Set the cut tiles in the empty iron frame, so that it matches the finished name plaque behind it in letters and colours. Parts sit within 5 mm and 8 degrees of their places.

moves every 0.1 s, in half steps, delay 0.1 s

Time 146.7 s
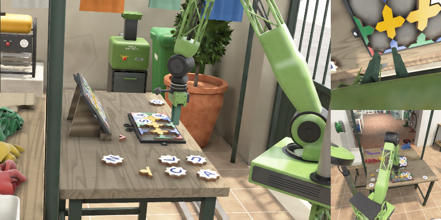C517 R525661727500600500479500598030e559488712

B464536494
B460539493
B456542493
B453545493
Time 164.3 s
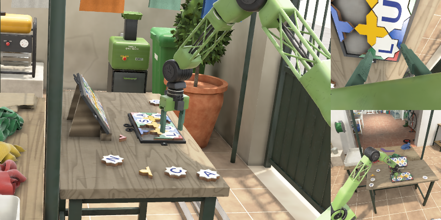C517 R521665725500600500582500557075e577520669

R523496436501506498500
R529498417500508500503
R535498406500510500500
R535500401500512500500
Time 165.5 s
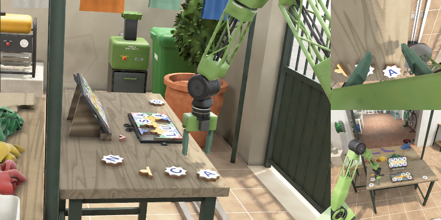C517 R542665665499600501593500536078e583497638

R532504407498510499500
R529508420498508499500
R521508439498508499500
R514508459
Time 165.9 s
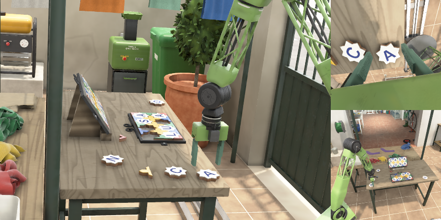C517 R549666645500600500596500529078e582493627

R508506478500502500500
R503504490
hold
hold
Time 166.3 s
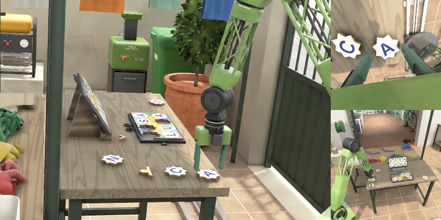C517 R551667641500600501596500528078e581493624

hold
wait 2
R500516500
R501530498
R500530500
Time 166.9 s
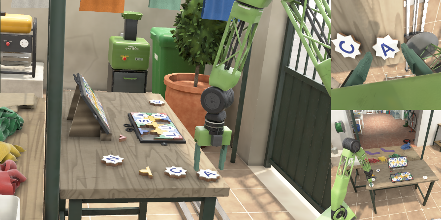C517 R551668641500600500596500528078e580494625

R503520500499500502478
R500514500
hold
R500500500
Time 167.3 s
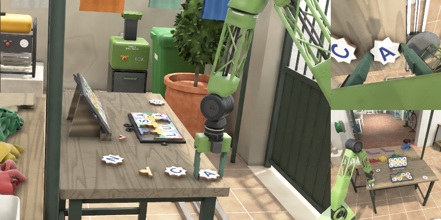C517 R551673641500600500596500528078e575498628

hold
hold
hold
hold
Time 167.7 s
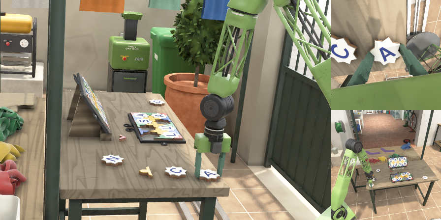C517 R551673641500600500596500528068e575498628

hold
R500482500
R499466502
R493460515500496500500
R483466533501490498500
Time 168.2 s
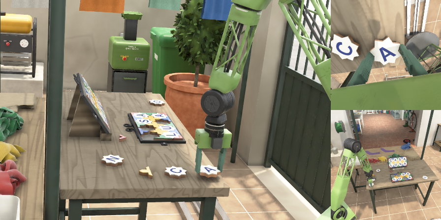C517 R551668641499600500596501528068e579495626

R472474555500482500500
R460482574500476500500
R452492590500474500500
R448498595500472500500
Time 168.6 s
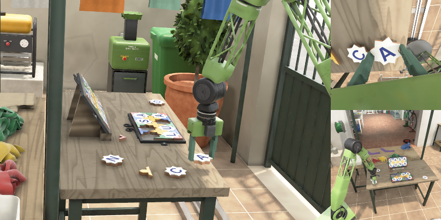C517 R543663655500600500591500542068e583494629

R446500596500470500500
R446500596502470501500
R448500598502470501500
R450500599502470501500
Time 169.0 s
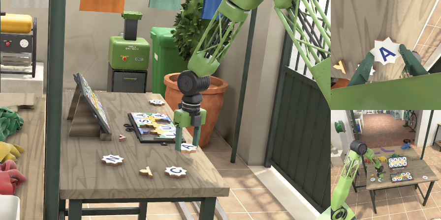C517 R532663676500600499579500561068e580500640

R446500596502468501500
R448500595502468501500
R446500596502470501500
R448500598500472500500
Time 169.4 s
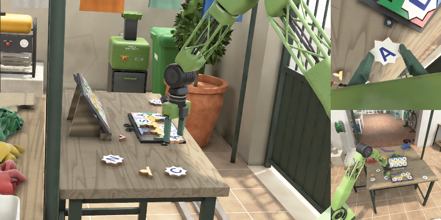C517 R520663698500600499562500579068e576508651

R448500598500470500500
R448502598502470501500
R448502598502470501500
R448502595502470501500
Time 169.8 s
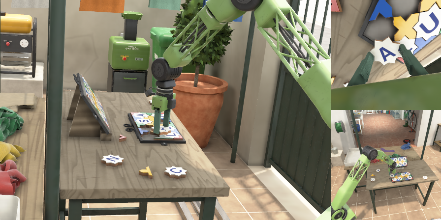C517 R509663719500600499542501591068e572519662

R451504587502472501500
R459504578502474501500
R469504558502480501500
R479506537502488501500
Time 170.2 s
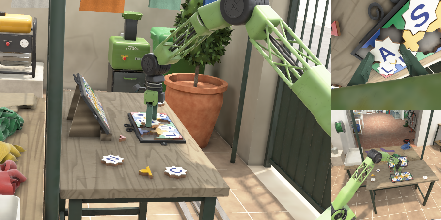C517 R499664738500600499522501597068e567532672

R489504519502494501500
R495502509
hold
hold
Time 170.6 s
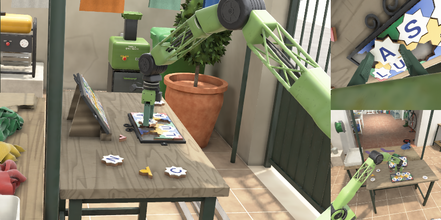C517 R496665742500600500518500598068e566537675

hold
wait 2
R501506498
R501514498
R500518500
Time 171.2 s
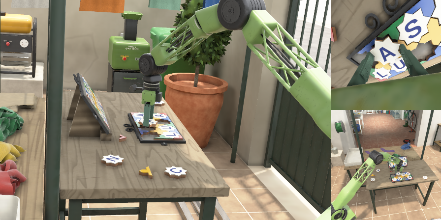C517 R497666741500600500518500598068e565537676

R500516500
R500512500
R500508500
R500504500
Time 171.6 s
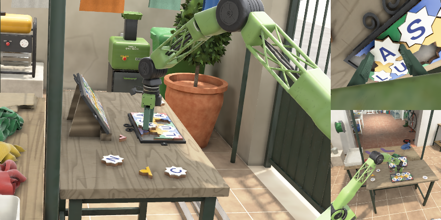C517 R497669742500600500518500598068e565539676

R500502500
hold
hold
R500500500500500500510
R500500500500500500506
